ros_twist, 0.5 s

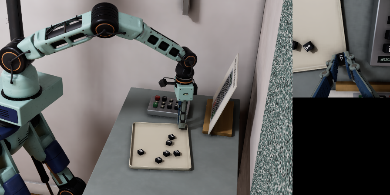R 558 302 35, 0 1 -100, -52 86 1, 18. Base. Camera 1106 -1253 1067, -36 79 -49, 90 43 3

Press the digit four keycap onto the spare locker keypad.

twist: {linear: {x: -0.043, y: 0.060, z: 0.095}, angular: {x: 0.00, y: 0.02, z: -0.12}}
gripper: {position: 0.000}
cmd_vel: {linear: {x: 0.000, y: 0.000}, angular: {z: 0.000}}
